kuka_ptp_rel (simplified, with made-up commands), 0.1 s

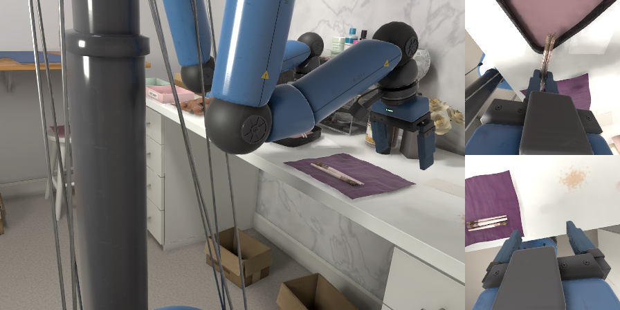R joints 2 -16 134 1 -95 -2, 397 -224 884, 38 0 -93, 0 -100 0, 94. L joints -6 8 102 0 -110 66, 474 174 828, 0 0 -100, 87 -49 0, 14. Torso joints 672. Base. Camera -302 -709 1126, 50 80 -32, 86 -51 6

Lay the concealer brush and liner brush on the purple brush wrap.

L: PTP_REL {A1 -2.04, A2 -0.11, A3 -0.20, A4 -0.10, A5 0.30, A6 4.00}
L: GRIP(11.3)
